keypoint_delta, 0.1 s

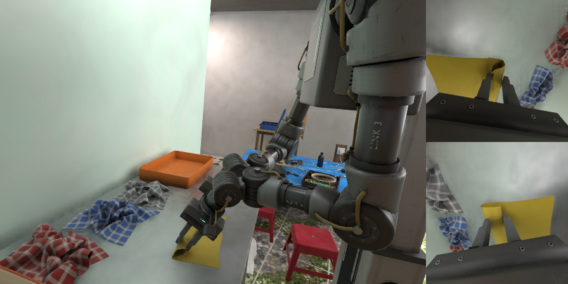R -8 422 752, -49 87 10, 85 50 -17, 29. L -47 420 568, -49 87 10, -85 -50 17, 23. Base. Camera 452, 2 21 98, 100 -8 0

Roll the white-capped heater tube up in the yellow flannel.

R487491503529522493526507493 L488493504520517494535511491 B500500500
